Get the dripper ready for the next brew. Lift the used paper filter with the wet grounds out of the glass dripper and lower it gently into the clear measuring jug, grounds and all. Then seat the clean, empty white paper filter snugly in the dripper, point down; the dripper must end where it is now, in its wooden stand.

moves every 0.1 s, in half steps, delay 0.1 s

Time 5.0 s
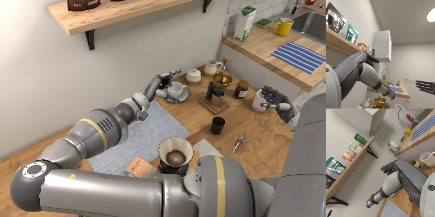C546 R590628390410487542542507591081t513490603i518589604m503590605r489590602l476588586e648689304 L515619392595519523502572431061t513511603i513411604m505463563r492466556l482467550e441607301

L470526525463486474500
L473526521468488477500
L477524518473490482500
L482520513477492486500
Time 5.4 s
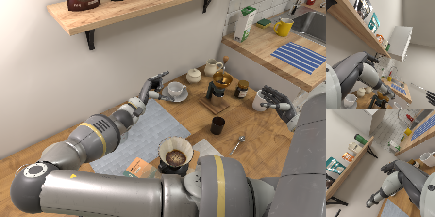C546 R591628391410487542542507591081t513490603i518589604m503590605r489590602l476588586e648689304 L508625398596508528521549415061t513511603i513411604m505463563r492466556l482467550e441608301

L487514508484494488500
L491510506489496492500
L494506503
hold
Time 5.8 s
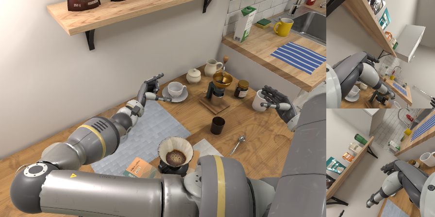C546 R591627390410487542542507591081t513490603i518589604m503590605r489590602l476588586e648689304 L505627400595504531528537411061t513511603i513411604m505463563r492466556l482467550e441608300

L500500500500500500500
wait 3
R493498497502498500500
R481496493504490497500
R462492488506482497500
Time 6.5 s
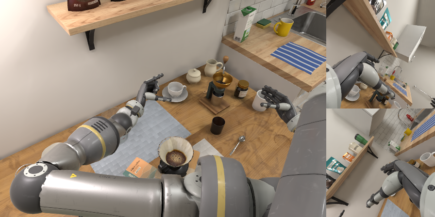C546 R589627390410487541540506591081t513490603i518589604m503590605r489590602l476588586e649689304 L505628400595504531528537411061t513511603i513411604m505463563r492466556l482467550e441608300

R446490483509476494500e501492518
R432488471513470494500e500492522
R420486460515462495500e507486529
R415486453515456495500e512482535
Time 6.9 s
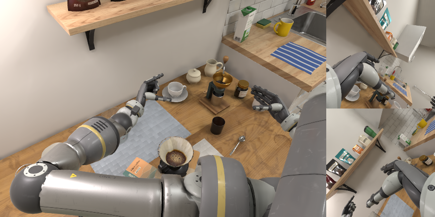C546 R576625384403488521522497598081t513490603i518589604m503590605r489590602l476588586e650687309 L505628400595504531528537411061t513511603i513411604m505463563r492466556l482467550e441608300

R414486445517454495500e513476540
R414486435520452497500e515474542 L500500500
R420490430518452501500e515472544
R427496429517452503500e518468546
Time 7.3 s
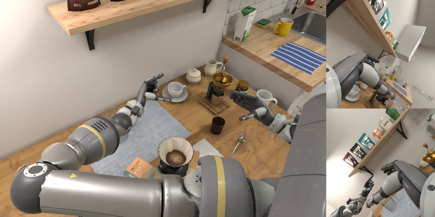C546 R558622370402490486487484598081t513490603i518589604m503590605r489590602l476588586e652682318 L505627400595504531528537411061t513511603i513411604m505463563r492466556l482467550e441608301

R436500430515456504500e518464546
R445504436509460505500e518458546
R455510447505466505500e518456546
R463518460501474504500e519456543
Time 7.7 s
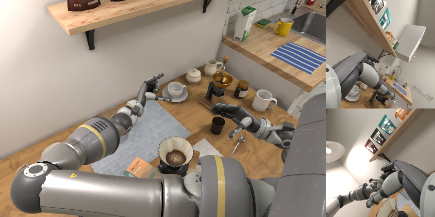C546 R546622356410489458461475589081t513490603i518589604m503590605r489590602l476588586e654676325 L505627400595504531528537411061t513511603i513411604m505463563r492466556l482467550e441608300

R469524473496482501500e517456540
R473532486494488499500e516454536
R479538495491494495500e516454534
R483546509489502492500e515456530
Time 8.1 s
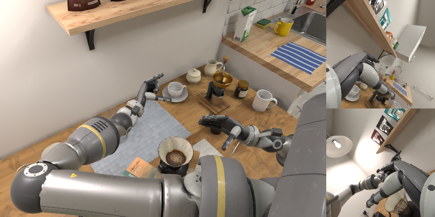C546 R539628349418487445449477583081t513490603i518589604m503590605r489590602l476588586e658664336 L505627400595504531528537411061t513511603i513411604m505463563r492466556l482467550e441608300

R487552518490506487500e515456528
R492556524491510485500e514456524
R498558525491512483500e513460520
R502558526493514481500e513464516
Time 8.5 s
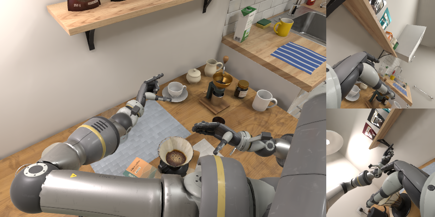C546 R536640353414491450451488587081t513490603i518589604m503590605r489590602l476588586e661656341 L505627400595504531528537411061t513511603i513411604m505463563r492466556l482467550e441608300

R504556526493512481500e511466514
R506548523495510483500e508470513
R507538519498510486500
R507528515498508490500
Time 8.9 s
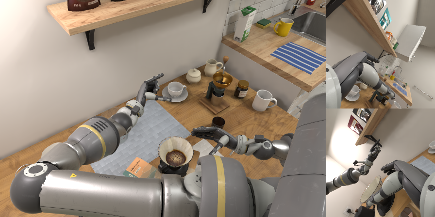C546 R537650358410499457457497590081t513490603i518589604m503590605r489590602l476588586e663651343 L505627400595504531528537411061t513511603i513411604m505463563r492466556l482467550e441608300

R504516510499504494500
hold
R500502500
hold
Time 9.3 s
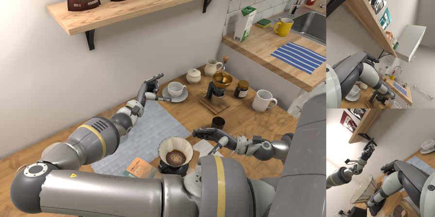C546 R538654361408503461461500592081t513490603i518589604m503590605r489590602l476588586e664649344 L505627400595504531528537411061t513511603i513411604m505463563r492466556l482467550e441608300

hold
R481510493
R461522486
R446530483
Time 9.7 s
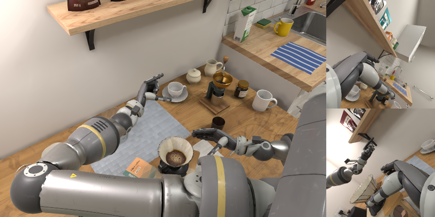C546 R536655360408503461461500592081t513490603i518589604m503590605r489590602l476588586e662649344 L506627400595504531528537411061t513511603i513411604m505463563r492466556l482467550e441608300

R442532483
R449524484
R459516484
R463508486 L500500500
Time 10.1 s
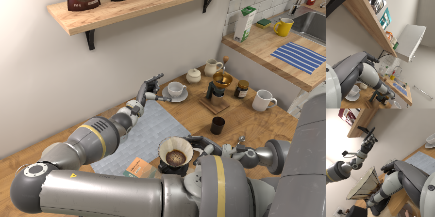C546 R524662356408503461461500592081t513490603i518589604m503590605r489590602l476588586e650655347 L505627400595504531528537411061t513511603i513411604m505463563r492466556l482467550e441608300

R465506485
R467504487
R472502488
R483502493
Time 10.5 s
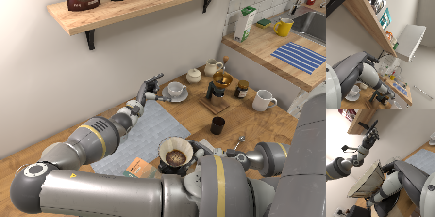C546 R517663353408503461461500592081t513490603i518589604m503590605r489590602l476588586e644656349 L505627400595504531528537411061t513511603i513411604m505463563r492466556l482467550e441608301

hold
hold
hold
Rt500503501i500497501m500497500r500497500l500498501
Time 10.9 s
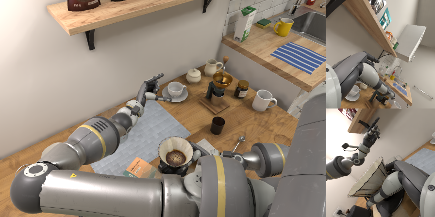C546 R515663352408503461461499592081t513489603i518589604m503590605r489590602l476588586e642656350 L506627400595504531528537411061t513511603i513411604m505463563r492466556l482467550e441608301

R498500500t500505501i500495501m500495500r500495500l500497502
Rm500495500r500495500
Rt500499500i500495500m500495500r500495500
Ri500495500m500495500r500495500l500497502
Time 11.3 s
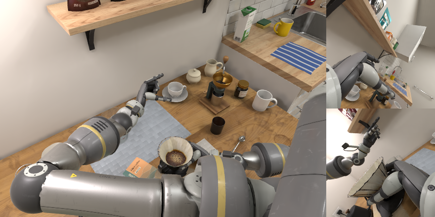C546 R515663352408504461461499592079t513493604i518584605m503585605r490585602l477586587e642656350 L506628400595504531528537411061t513511603i513411604m505463563r492466556l482467550e441608301

Ri500495500m500495500r500495500l500496502
Ri500495500m500495500r500495500
Ri500501500m500495500r500495500
Ri500501500m500495500r500495500l500498501
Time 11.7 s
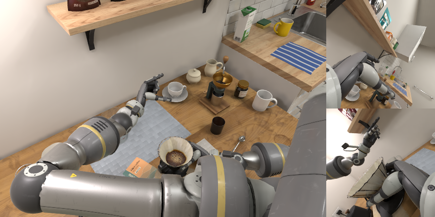C546 R515663353408504461461499592078t512490603i518580605m503580605r490580602l477583588e642656350 L505628400595504531528537411061t513511603i513411604m505463563r492466556l482467550e441608301

Rm500495500r500495500
Rm500495500r500495500l499498501
Rm500495500r500495500l499496502
Rm500495500r500495500
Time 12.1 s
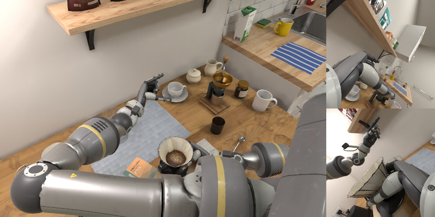C546 R515663353408504461461499592075t512490603i518581605m503574605r490574602l477582589e642656350 L505628400595504531528537411061t513511603i513411604m505463563r492466556l482467550e441608301

Rt500509503i500496501m500499500r500499500l500496502
Rt500522504i500490501m500496500l500494502
Rt501533503i500485501m500493499
R500500498t502534501i500482500m500490498
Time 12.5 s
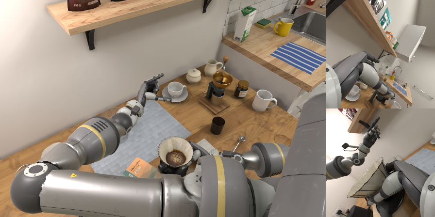C546 R515663353408504461461499592071t512493604i517580606m503572605r490570602l478577591e642656350 L505628400595504531528537411061t513511603i513411604m505463563r492466556l482467550e441608301

R500500498i500481500m500489498
R500500498i500480500l498499500
R501500496
Rm501488498
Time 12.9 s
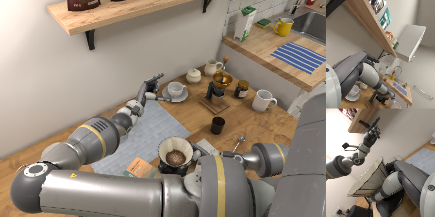C546 R515663352408504461461499592065t511498605i517580605m503572605r490571602l478574592e642656350 L505628400595504531528537411061t513511603i513411604m505463563r492466556l482467550e441608301

hold
hold
hold
Rt504528500l498500500
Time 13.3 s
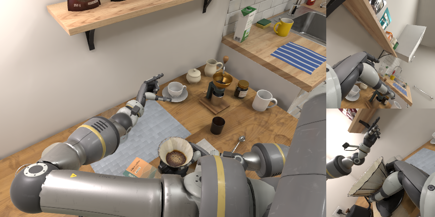C546 R515663352408504461461499592065t511499605i517580605m503572605r490571602l477574592e642656350 L505628400595504531528537411061t513511603i513411604m505463563r492466556l482467550e441608301

R500498498
R500486498
R500468500
R500448502
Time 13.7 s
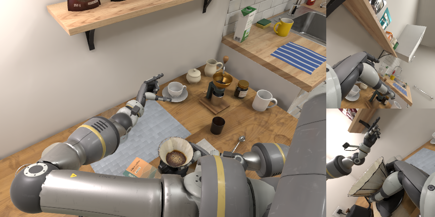C546 R515662352408504461461500592065t511498605i517580605m503572605r490571602l477574592e642655350 L505628400595504531528537411061t513511603i513411604m505463563r492466556l482467550e441608301

R505434503498502502500
R519426517497508507500
R540422534496514513500
R559434549497518517500
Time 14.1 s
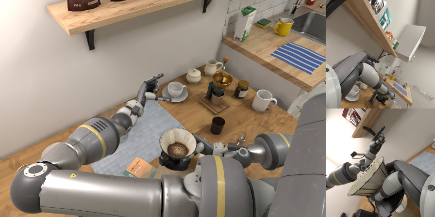C546 R518647354407500464464500593065t512498605i517580605m503572605r490571602l477573592e646643355 L505627400595504531528537411061t513511603i513411604m505463563r492466556l482467550e441608301

R571450561495522521500
R576460565494526525500
R578462564494526525500t505528500i500479500l498501500
R576462565496526525500
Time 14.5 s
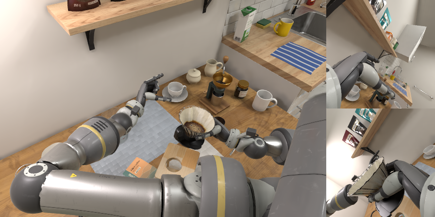C546 R533636368403484481481499598065t512498605i517580605m503572605r490571602l477573592e658649347 L505628400595504531528537411061t513511603i513411604m505463563r492466556l482467550e441608301

R574462565496526525500
R574464565494526523500 L514504502499504496500
R574462567494526523500 L531508505500510490500
R574462567494526525500t503527500i501479500m500489498l498501499 L552512510501516482500
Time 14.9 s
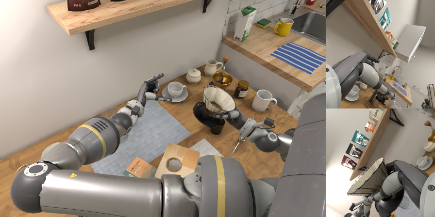C546 R549627383406467501500501600065t513499605i517580605m503572605r490571602l477574592e664655339 L508628400596502529527536411061t513511603i513411604m505463563r492466556l482467550e441610303

R574462565494526525500 L567516511502522477500
R574462565494526525500 L575518512502526475500
R574460565496526525500 L579518511502526475500
R571462563496524523500e502498500 L579518513502524473500
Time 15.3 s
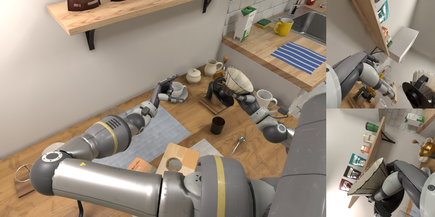C546 R564620396414453517516506598065t512499605i517580605m503572605r490571602l477573591e666657336 L520630402598488515519534408061t513511603i513411604m505463563r492466556l482467550e443617314

R567462560496524523500 L579518513502524473500e535550579
R555468550495520519500 L581518511502526475500
R536480535496514513500 L581516511502526475500
R519486519499508506500 L578510507500520478500
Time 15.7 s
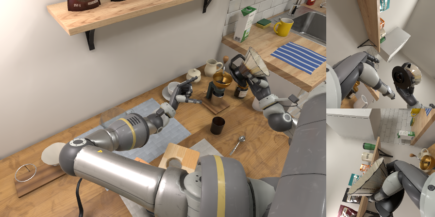C546 R578612409426441533531513594065t512499605i517580605m503572605r490571602l477574591e666657336 L537633404595469497508533406061t513511603i513411604m505463563r492466556l482467550e451628331

R507494507t502527500 L576498504501516484500
R500498500500500502500 L568488497500510490500
L562480494
R498498498 L551478492500502498500e520506523
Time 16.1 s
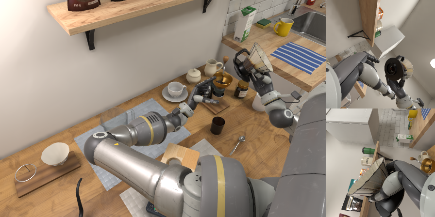C546 R581610412430439536534515593065t512499605i517580605m503572605r490571602l477574591e666657336 L555633405589456484500533406061t513511603i513411604m505463563r492466556l482467550e461638344

L541480491e515500520
L525488494
hold
hold
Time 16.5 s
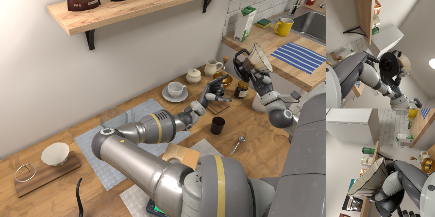C546 R581610412430439536534515593065t511499605i517580605m503572605r490571602l477574591e666657336 L562629403588456484499534406061t513511603i513411604m505463563r492466556l482467550e463638347

L500500500
hold
L508492497500496502500
L515480491501492506500
L523476490
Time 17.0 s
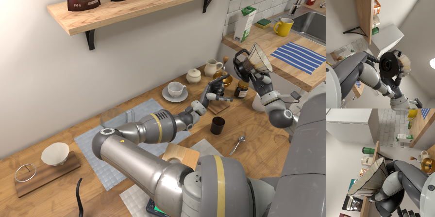C546 R581610412429439536534515593065t511499605i517580605m503572605r490571602l477574591e666657336 L563628403589457486501534406061t513511603i513411604m505463563r492466556l482467550e463638346

L527480493500496502500
L530484497
Rt503526501i501478500m501489499l498502500 L528486495500500500500
L522486496
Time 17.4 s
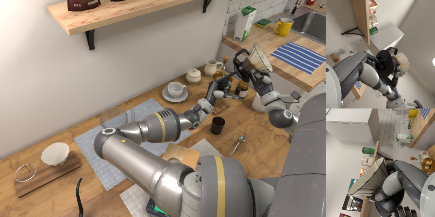C546 R581610412430439536534515593065t511499605i517580605m503572605r490571602l477574591e666657336 L569624402590458488503534406061t513511603i513411604m505463563r492466556l482467550e466639349

L518486497
L516488497
L518490497
L512494498
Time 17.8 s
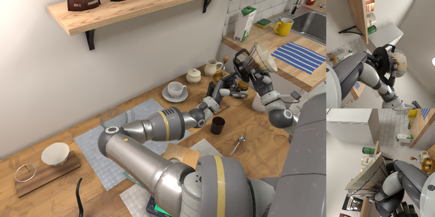C546 R581610412430439536534515593065t511498605i517579605m503572606r490571602l477575591e666657336 L573621401590458487503534406061t513511603i513411604m505463563r492466556l482467550e468640350

hold
hold
hold
hold
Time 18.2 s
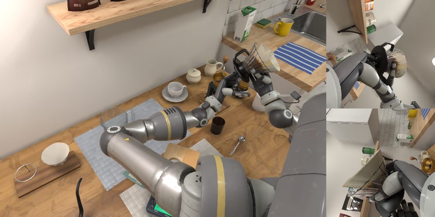C546 R581610412430439535534515593065t511498605i517579605m503572606r490571602l477575591e666657336 L574621401590458487503534406061t513511603i513411604m505463563r492466556l482467550e468640351

Rt504526501m500490499 L488508500
L474518502
R500498500 L464524504
L463524506
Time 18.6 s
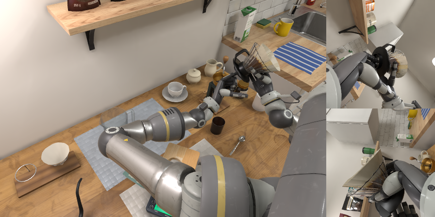C546 R581610412429439535534515593065t512498605i517579605m503572606r490571602l477575591e666657336 L572623401590458488503534406061t513511603i513411604m505463563r492466556l482467550e467640349

L453520510505502505500
L445514511510506511500
L445498513515508516500
L454486514517510519500
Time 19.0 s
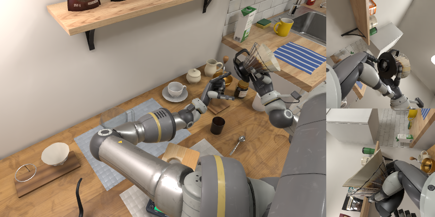C546 R581610412429439536534515593065t512498605i517579605m503572606r490571602l477575591e666657336 L560627403592464483498538408061t513511603i513411604m505463563r492466556l482467550e460635344

L460480513518512523500e483450495
L462480512518512525500
L462480512518512523500
L465484512518510521500
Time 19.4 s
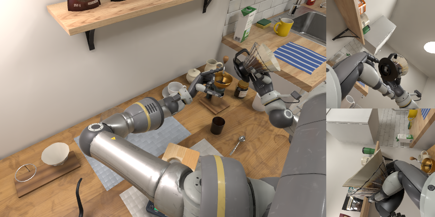C546 R581610412430439535534515593065t512498605i517579605m503572606r490571602l477575591e666657336 L551624406594483472483549414061t513511603i513411604m505463563r492466556l482467550e457625343

L473486510515508516500
L483490505510506511500
L490494502
hold
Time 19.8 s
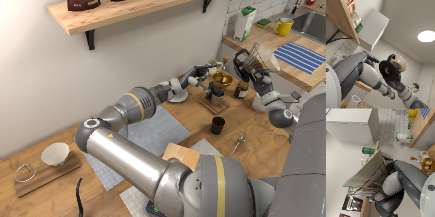C546 R581610412430439536534515593065t512498605i517579605m503572606r490571602l477575591e666657336 L546622407594496465473554420061t513511603i513411604m505463563r492466556l482467550e456622343

hold
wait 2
Li502500500m499500509
Li504500500m499488529
Li506499500m499469540
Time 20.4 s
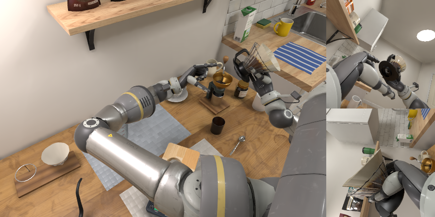C546 R581610412430439535534515593065t512498605i517579605m503572606r490571602l477575591e666657336 L546622407594496465473554420061t513511603i515412604m504463573r492466556l482467550e456622343

Li505499500m501451532
Lm501462515
Lm501474502
Lm500489499
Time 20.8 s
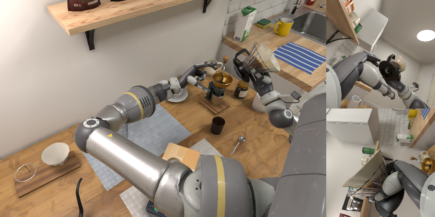C546 R581610412430439535534515593065t512498605i517579605m503572606r490571602l477575591e666657336 L546622407594496465473554420081t513511603i520410604m505419606r492466556l482467550e456622343

Lm500494500
L500494502503502504500t500497501i500507501m500507500
L499482504508504509500t500493501i500510501m500512500
L495468507512508514500t500490501i500512501m500512500
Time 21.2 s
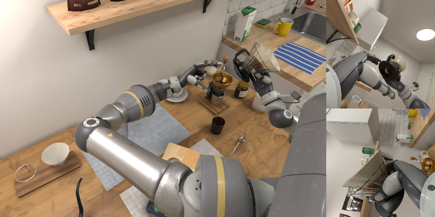C546 R581610412430439536534515593065t512498605i517579605m503572606r490571602l477575591e666657336 L546620408593500464470555422078t513508604i520417605m505418605r492466556l482467550e457621343

L493456509517512519500t500489500i500511500m500510500
L494450511522514523500t500489500i500511500m500510500
L494448511522514525500t500489500i500511500m500511500
L496448511523514527500t500489500i500511500m500511500
